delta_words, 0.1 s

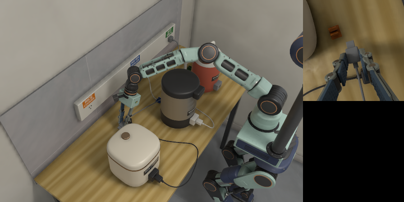R -137 1199 984, -22 95 -23, -77 -2 64, 26. Base. Camera 1273, 0 73 69, 100 -1 0

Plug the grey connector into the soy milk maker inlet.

R up 4 close 26 B500500500
